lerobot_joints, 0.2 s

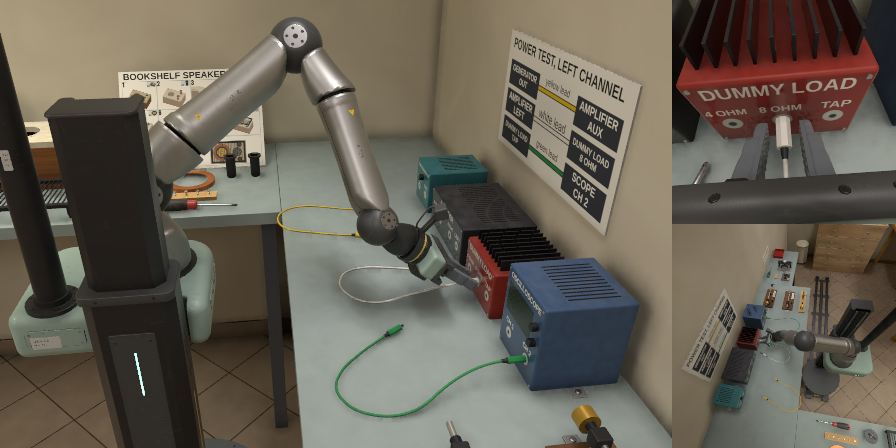R joints 64 51 -42 121 -27 -47 -135, -25 -602 51, 0 -81 -58, -100 1 0, 28. Torso joints 502. Camera -948 -229 681, 88 -11 -47, -13 -99 0
{"j1.pos": 63.7, "j2.pos": 51.4, "j3.pos": -41.7, "j4.pos": 120.8, "j5.pos": -27.3, "j6.pos": -46.6, "j7.pos": -135.3, "grip.pos": 25, "t1.pos": 502.5}

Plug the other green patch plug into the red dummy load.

{"j1.pos": 63.2, "j2.pos": 50.0, "j3.pos": -42.3, "j4.pos": 122.6, "j5.pos": -27.9, "j6.pos": -47.2, "j7.pos": -135.7, "grip.pos": 28, "t1.pos": 502.5}
